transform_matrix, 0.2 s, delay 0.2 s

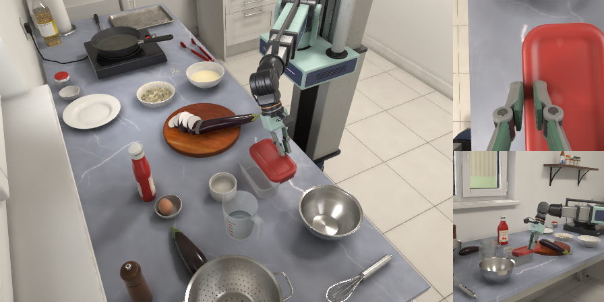R 434 513 120, -10 47 -88, 99 1 -11, 11. Camera 953 1157 922, -31 -64 -71, -89 45 -2
matrix: 0.047 0.994 -0.103 0.434 0.885 0.007 0.466 0.513 0.464 -0.113 -0.879 0.120; gripper: 0.011

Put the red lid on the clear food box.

matrix: 0.072 0.986 -0.152 0.486 0.876 0.010 0.482 0.513 0.477 -0.168 -0.863 0.120; gripper: 0.000
